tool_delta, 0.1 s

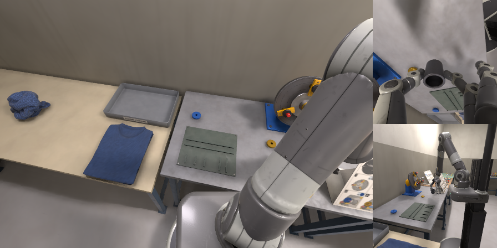R 471 728 321, -14 96 25, -67 10 -73, 41, tips 0 -35 175, 30 102 173, 0 30 178, -30 104 172. Base. Head 0 54. Camera 1694, 0 81 59, 100 0 0

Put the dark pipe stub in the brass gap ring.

R490469462521484508485t500519494i500493503m500471489r500498501 B500500500
